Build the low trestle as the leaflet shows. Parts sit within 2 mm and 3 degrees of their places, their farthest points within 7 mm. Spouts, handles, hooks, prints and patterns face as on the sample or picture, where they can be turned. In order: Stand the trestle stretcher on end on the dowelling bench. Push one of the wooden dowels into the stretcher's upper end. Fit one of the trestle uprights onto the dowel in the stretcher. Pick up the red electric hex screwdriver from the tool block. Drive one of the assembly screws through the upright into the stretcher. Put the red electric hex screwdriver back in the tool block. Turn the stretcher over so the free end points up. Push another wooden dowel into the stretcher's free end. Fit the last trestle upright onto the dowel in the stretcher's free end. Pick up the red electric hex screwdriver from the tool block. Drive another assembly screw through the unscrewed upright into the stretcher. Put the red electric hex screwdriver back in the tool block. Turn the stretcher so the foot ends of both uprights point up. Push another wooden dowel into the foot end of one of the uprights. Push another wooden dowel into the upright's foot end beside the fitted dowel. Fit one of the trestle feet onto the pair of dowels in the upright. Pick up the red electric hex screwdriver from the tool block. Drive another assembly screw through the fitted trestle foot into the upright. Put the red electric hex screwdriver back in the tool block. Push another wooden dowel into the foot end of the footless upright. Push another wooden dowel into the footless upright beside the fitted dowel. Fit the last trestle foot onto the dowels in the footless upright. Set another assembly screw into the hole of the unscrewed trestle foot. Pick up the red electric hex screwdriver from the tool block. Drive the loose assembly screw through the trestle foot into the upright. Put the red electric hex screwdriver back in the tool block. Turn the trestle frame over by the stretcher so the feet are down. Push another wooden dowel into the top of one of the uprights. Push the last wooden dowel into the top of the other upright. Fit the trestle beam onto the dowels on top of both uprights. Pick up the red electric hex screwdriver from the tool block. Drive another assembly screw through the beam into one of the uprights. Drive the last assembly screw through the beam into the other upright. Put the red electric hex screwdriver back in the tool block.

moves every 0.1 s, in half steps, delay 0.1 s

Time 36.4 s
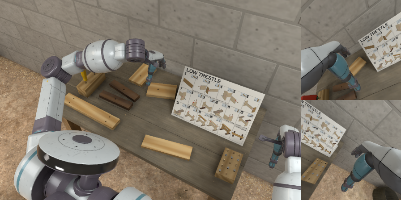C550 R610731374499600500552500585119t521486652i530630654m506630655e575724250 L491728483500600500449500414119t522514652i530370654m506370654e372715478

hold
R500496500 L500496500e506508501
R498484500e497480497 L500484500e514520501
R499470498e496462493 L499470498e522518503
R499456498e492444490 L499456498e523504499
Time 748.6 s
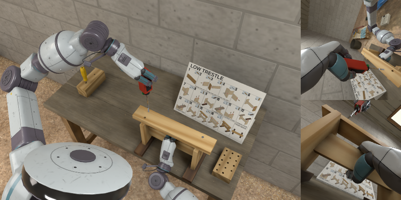C550 R515780427545520587510402517022t522530649i531580651m506566652e563794286 L477682429545583532434507575035t520472653i530417655m505417655e344694437

L498528500
hold
hold
hold
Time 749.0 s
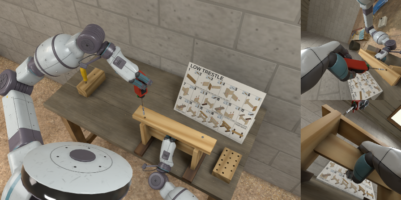C550 R515780427545520587510402517022t522530649i531580651m506566652e563794286 L477686429544584531434507575035t520472653i530417655m505417655e342696437

hold
hold
hold
L500508502
L499518504t504471492
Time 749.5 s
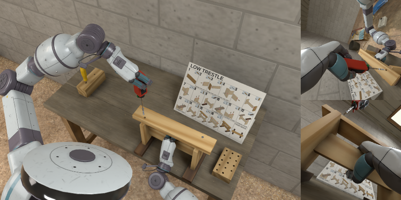C550 R515780427545520587510402517022t522530649i531580651m506566652e563794286 L477687429544584531434507575035t520472653i530417655m505417655e342696437

L497518503
L498512501
Rt502540487m501491495 L500506498
hold
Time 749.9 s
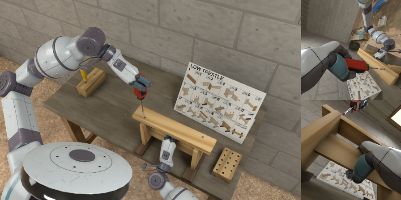C550 R515780427545520587510402517022t522530649i531580651m506565651e563794286 L477690430544584531434507575035t521473653i530417655m505417655e341697436

hold
Ri499485496m500493498
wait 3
L498502501
L498506501
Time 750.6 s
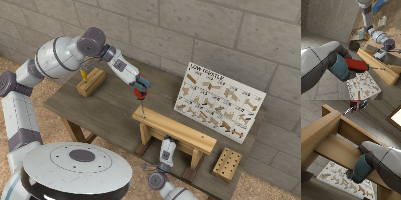C550 R515780427545520587510402517022t522530649i530579650m506565651e563794286 L477690430544584531434507575035t521473653i530417655m505417655e341698436

L498508501
L500508500
hold
hold
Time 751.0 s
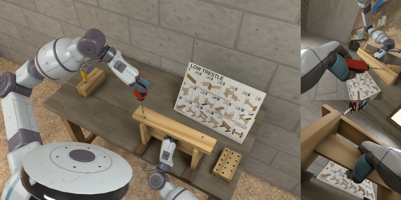C550 R515780427545520587510402517022t522530649i530579650m506565651e563794286 L477692430544584531434507575035t521473653i530417655m505417655e340698436

hold
L498504500
L498510500
L500512500
